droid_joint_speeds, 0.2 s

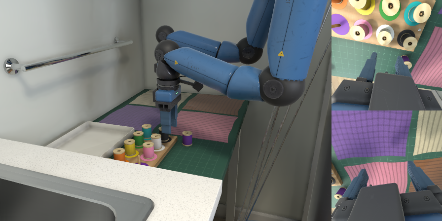R joints 1 9 98 0 -106 -1, 487 -226 112, 0 0 -100, 0 -100 0, 94. L joints -23 -2 106 0 -104 19, 394 80 92, 0 0 -100, -8 -100 0, 45. Torso joints 751. Base. Camera 180 846 437, 26 -90 -35, -96 -27 -3

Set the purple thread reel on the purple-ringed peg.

[0.00, 0.00, 0.00, 0.00, 0.00, 0.00, 0.00, -0.47, -0.04, 0.03, 0.00, 0.01, 0.47, 0.52, 0.000, 0.000, 0.000, 0.00]
